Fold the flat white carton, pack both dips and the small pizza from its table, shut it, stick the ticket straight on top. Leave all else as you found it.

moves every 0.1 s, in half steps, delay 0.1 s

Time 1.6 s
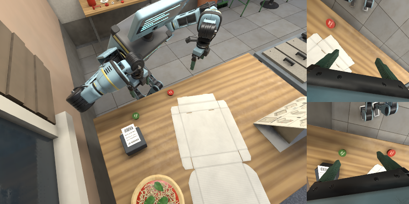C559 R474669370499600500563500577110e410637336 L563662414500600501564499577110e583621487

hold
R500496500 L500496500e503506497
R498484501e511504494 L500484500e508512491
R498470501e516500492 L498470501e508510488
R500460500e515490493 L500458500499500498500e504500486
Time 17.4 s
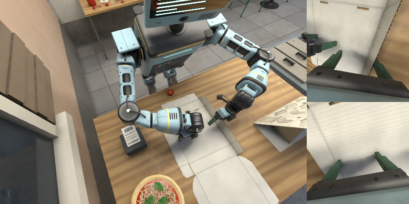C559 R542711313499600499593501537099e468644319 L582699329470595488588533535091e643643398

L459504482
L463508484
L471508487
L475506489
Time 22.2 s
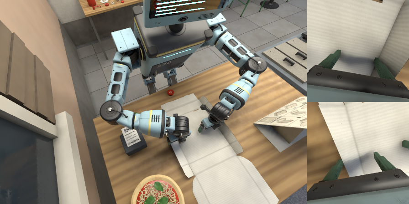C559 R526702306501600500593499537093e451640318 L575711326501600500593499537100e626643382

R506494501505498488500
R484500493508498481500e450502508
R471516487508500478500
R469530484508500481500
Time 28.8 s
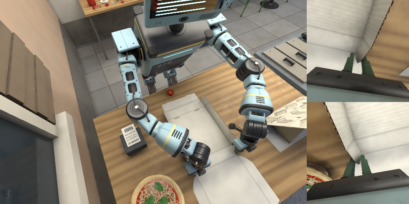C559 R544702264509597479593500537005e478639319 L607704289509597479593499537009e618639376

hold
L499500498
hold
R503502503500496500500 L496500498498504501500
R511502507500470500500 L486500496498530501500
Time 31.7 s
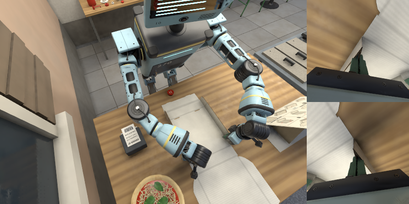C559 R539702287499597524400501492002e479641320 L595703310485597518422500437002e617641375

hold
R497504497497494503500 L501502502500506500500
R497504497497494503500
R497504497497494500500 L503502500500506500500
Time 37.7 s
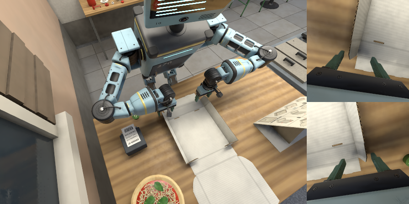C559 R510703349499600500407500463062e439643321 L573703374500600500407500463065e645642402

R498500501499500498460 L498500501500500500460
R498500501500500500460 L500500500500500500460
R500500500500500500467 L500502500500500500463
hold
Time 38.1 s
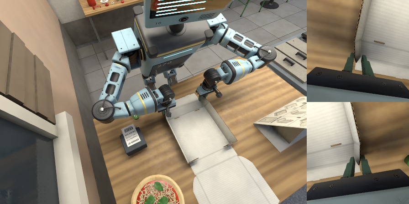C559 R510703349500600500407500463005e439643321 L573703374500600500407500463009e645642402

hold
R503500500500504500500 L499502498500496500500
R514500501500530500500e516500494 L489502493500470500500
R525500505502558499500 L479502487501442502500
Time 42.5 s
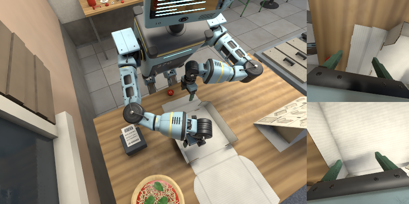C559 R548704300500600500593500537100e475650321 L547698378503600494537493407090e622648381

R502546493 L494556492
R499538498 L496546495
R498534501 L499536498
R501526502 L500532497
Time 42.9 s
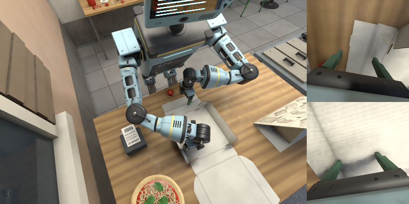C559 R548710299500600499593500538100e476653322 L546708377503600494537493407090e622654383

L502530496
L502520496500500500500
hold
hold
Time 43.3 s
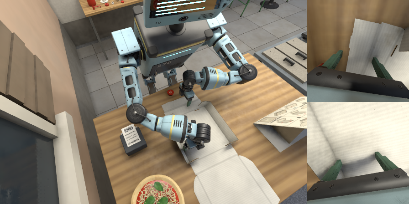C559 R548710299499600499593501538100e476653323 L546711377502600495537495407089e622656383

hold
L511510473
L517506455e509482498
L520504455
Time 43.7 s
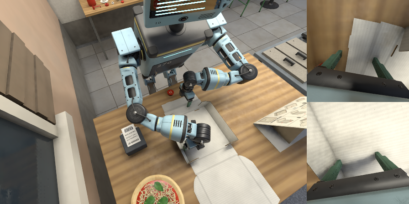C559 R548710299500600499593501538100e476653323 L547711374501600497537496407092e623654383

L513502471
L507498486
L507492486
L506486485
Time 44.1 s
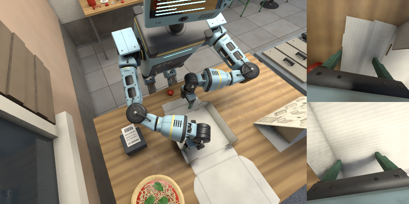C559 R548710298500600499593501537100e476653322 L548710372502600496537495407091e624653383

R500526503502500499500 L503484485
L503484485
L504484483
L505484481
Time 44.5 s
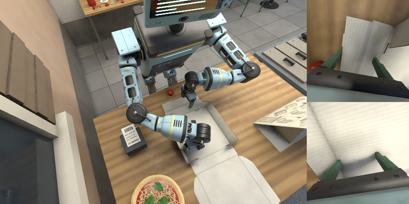C559 R548710298500600499593501537100e476653322 L548707372502600495536495407092e624651383

L506484479
L506484479
L507484476
L507486474
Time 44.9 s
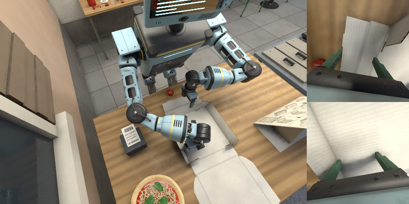C559 R548710298500600499593501537100e476653322 L548704371502600496536495407092e624649382

L508486472
L508488472
L509488470
L510490468
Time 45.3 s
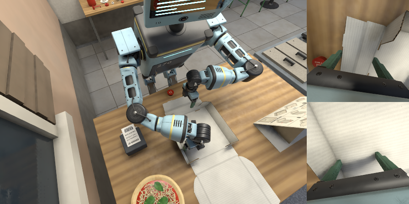C559 R548710298500600498593501537100e476653322 L549701369502600496536496407092e625648382

L510492474492498499500
L505496506486496496500
L503504539481496492500
L506522552
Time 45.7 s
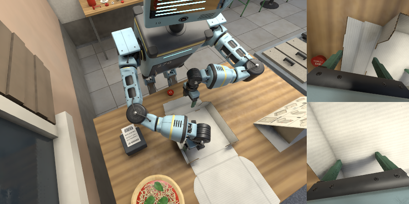C559 R548710298500600499593501537100e476653322 L550700371505599490537489408090e625647382

L508536545
L513540523
L515534503
L514520483
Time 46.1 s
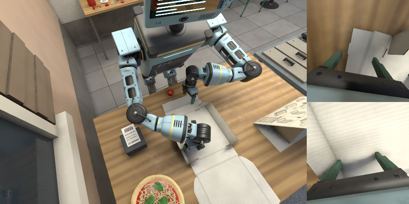C559 R548710298500600499593501537100e476653322 L552708377505599487537486408090e627652385

L514502473
L511484475
L506472485
L506464482497500500500e505470493
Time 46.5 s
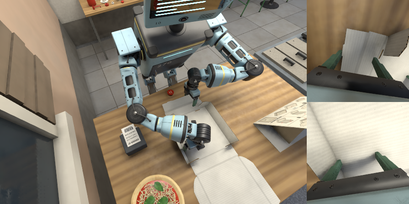C559 R548710298500600499593501537100e476653322 L554705374505599488537487408090e629650386

L508462478
L510464474
L513468469
L515470462
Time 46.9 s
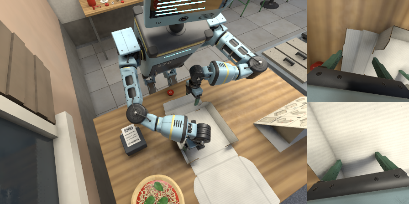C559 R548710298500600499593501537100e476653323 L556697370505599488537487408091e630644385

L515476462500498500460
L509486480504498502500
L502494499508500504460
L496498508511500504460
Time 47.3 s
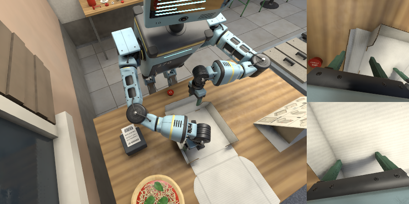C559 R548710298500600499593501537100e476653322 L557694366503600491538491408058e631641386

L496500511511500504460
L496500511511500504460
L496500508508500504471
L498500504
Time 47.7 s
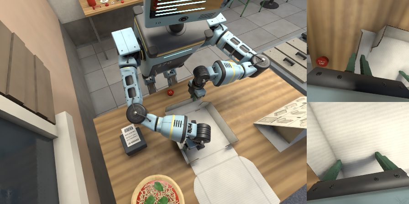C559 R548710298500600499593501537100e476653322 L556694369500600499538499407003e631642386

hold
L502500496
L502500496500498500500
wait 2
L504508492523498509500
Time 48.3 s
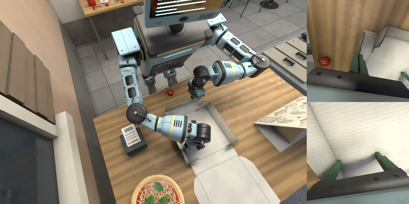C559 R548710298500600499593501537100e476653322 L556693370500600500537500407002e631643386

L504514489545500517500
L505516488553500521500
L504516489552498522500
L504516492552498522500
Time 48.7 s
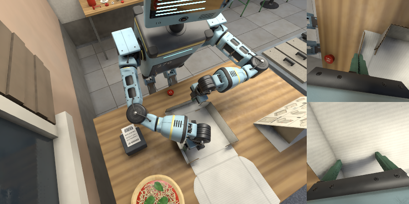C559 R548710298500600499593501537100e476653322 L556696368488595530535532412002e631648387

L502518493551500521500
L502516496546500519500
L500510497536500515500e481520492
L502494496512500505500
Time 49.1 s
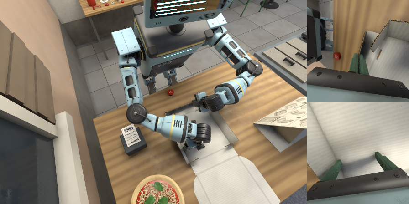C559 R548710298500600499593501537100e476653322 L557699366476577559529563428004e627654386

L502474493489500496500
L505464488475500489500
L507462484471500487500
L509468480469500487500
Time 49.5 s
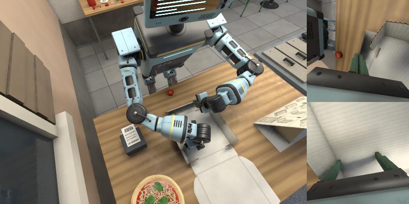C559 R548710298500600499593501537100e476653322 L558693364479584550532554422002e629647386

L511474473467500485500
L513480469464500485500
L513488471464498485500
L502502499467498485500e511476504
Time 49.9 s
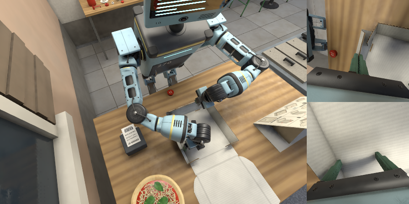C559 R548710298500600499593501537100e476653322 L560688359488595529535532412003e631641386

R498518504 L489514530471498487500
R498484504e493488495 L483526545471498487500
R495448507503500500510e488472489 L484532544471498487500
R485432510502500499500e476470486 L489520530481500492500
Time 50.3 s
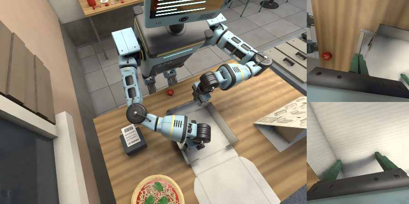C559 R548708299499600500593501537100e475650321 L557691366496600508538509408002e632640386

R473446517
R464458519500498500500
R461464519
R446482519
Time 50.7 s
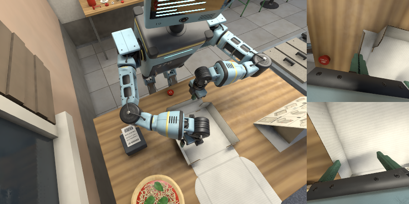C559 R542696302500600499592500538110e466647319 L556692368499600503538503407002e632641386

R436504517
R458534512
R493554511
R519562513
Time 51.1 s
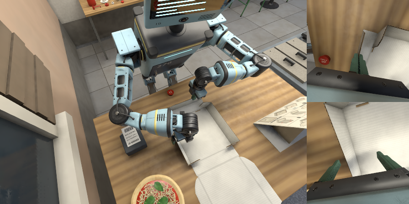C559 R532699305500600500593500538110e458651320 L556692368499600503538503407002e632641386

R527556511
R519550508e516516507 L500502500
R508540504499500498489
R507526502
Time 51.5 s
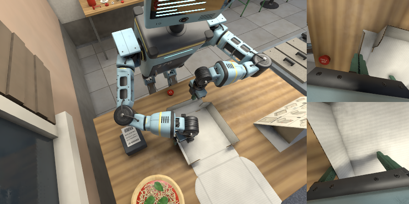C559 R536710307499600500593501538108e461655322 L556692368499600503538503407002e632640386

R508516504502500499486
R511516504
R508514504
hold
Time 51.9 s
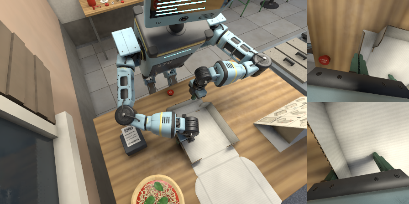C559 R538711308502600501592498538087e462655322 L556692369499600503538503407002e632640386

hold
hold
L507498486493500498540
L517494476488496495540
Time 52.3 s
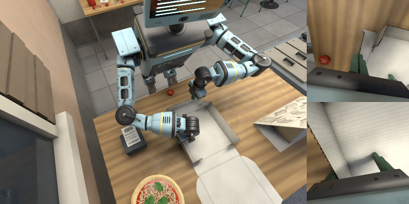C559 R538711308502600500592498538087e463655322 L556692369499600503538503408002e632640386

L530494470485488494540
L541496471486480496540
L548496473486474496540
L546496477489470496540
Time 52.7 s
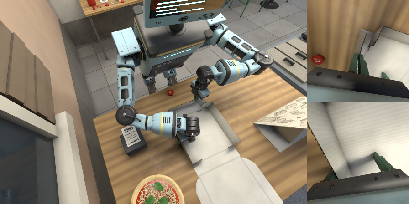C559 R539711308502600500593498537088e463655322 L562691364501600495546495411006e636638390

L539498497495462497540
L532500517499454498540
L530502524501450502540
L530502524503450500540
